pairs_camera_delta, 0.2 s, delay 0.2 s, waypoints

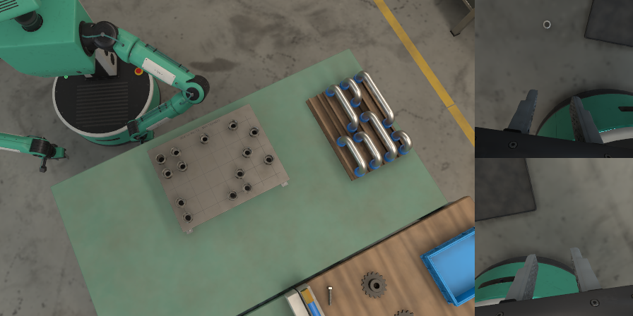R -906 0 1788, -1 23 97, -100 7 -2, 42. L -471 -86 1809, 0 23 97, -100 7 -2, 42. Base. Camera 2081, -1 -24 -97

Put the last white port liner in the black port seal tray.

R: position x=+0 y=+5 z=+20 rotation rx=+0.3 ry=+0.2 rz=+0.0 | L: position x=+1 y=+6 z=+20 rotation rx=-0.4 ry=+0.4 rz=-0.5 | base forward=+0 left=+0 turn_left=+0.0
